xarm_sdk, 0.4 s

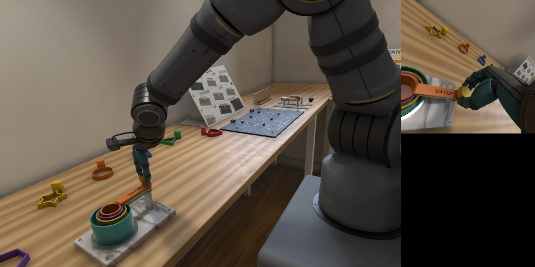R 489 117 968, -1 2 -100, 86 -50 -2, 23, tips 11 21 104, 20 56 106, 5 56 105. Base. Camera 48 472 1254, 57 -76 -33, -81 -58 -7
arm.set_servo_cartesian([489.4, 117.3, 968.4, -179.0, -0.6, 59.7])
arm.set_gripper_position(239)
arm.move_thumb(11.5, 21.0, 104.4)
arm.move_index(20.0, 56.4, 105.5)
arm.move_middle(4.9, 56.2, 104.8)
base.move(0.0, 0.0, 0.0)

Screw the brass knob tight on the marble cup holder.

arm.set_servo_cartesian([489.5, 118.1, 969.4, -179.9, -0.2, 5.0])
arm.set_gripper_position(86)
arm.move_thumb(14.7, 39.6, 99.5)
arm.move_index(18.3, 45.1, 102.4)
arm.move_middle(4.8, 48.1, 101.9)
base.move(-0.1, 0.1, 0.0)
